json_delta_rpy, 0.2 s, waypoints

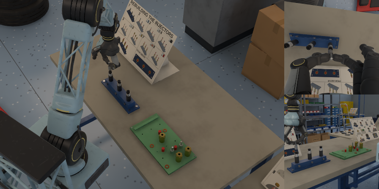R 615 245 152, 0 4 -100, 29 96 4, 5, tips 0 -16 157, 30 95 176, 0 12 160, -30 95 176. Camera -392 -682 1434, 54 39 -74, 58 -81 0

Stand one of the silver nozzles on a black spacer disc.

{"arm": {"position": {"x": 0.1, "y": 0.3, "z": -3.2}, "rotation": {"roll": 0.3, "pitch": -0.3, "yaw": 0.0}, "grip": 0.00, "thumb": {"thumb_x": 0.0, "thumb_y": 3.2, "thumb_z": -1.6}, "index": {"index_x": 0.0, "index_y": -0.2, "index_z": 0.1}, "middle": {"middle_x": 0.0, "middle_y": -4.7, "middle_z": -2.2}}}
